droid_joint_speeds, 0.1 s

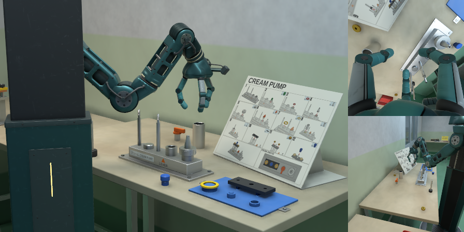R joints 103 39 106 28 -111 155, 22 -472 1038, 0 0 -100, -52 86 0, 64, tips 0 -40 152, 35 20 152, -35 20 152. Torso joints 683. Base. Camera -1693 -35 1397, 96 -20 -22, -21 -98 0

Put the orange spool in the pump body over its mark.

[-0.28, 0.10, -0.23, 0.21, -0.02, -0.30, 0.56, 0.000, 0.000, 0.000, 0.000, 0.000, 0.000, 0.000, 0.000, 0.000, 0.000, 0.000, 0.000, 0.00]
